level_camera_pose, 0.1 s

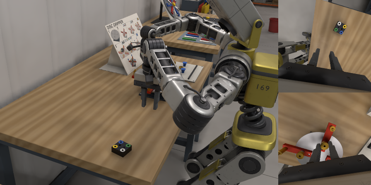R 61 570 1332, 0 100 1, -19 -1 98, 26. L 62 498 890, 0 100 0, -93 0 37, 33. Base. Camera 662, 2 45 89, 100 -5 0
R515642583500600501481499598026 L516625472500600500407500537033 B500500500

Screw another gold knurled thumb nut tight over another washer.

R515643583500600501481499598000
